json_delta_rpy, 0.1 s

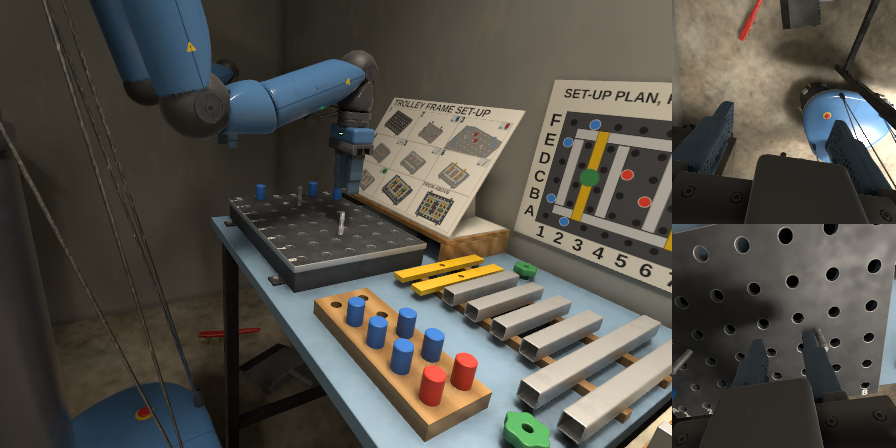R 485 -162 143, 1 1 -100, -5 -100 -1, 36. L 433 464 132, 0 0 -100, 0 -100 0, 94. Base. Camera 35 -772 331, 54 77 -34, 83 -55 9

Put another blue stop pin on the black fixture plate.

{"right": {"position": {"x": -14.3, "y": -24.0, "z": 0.2}}}
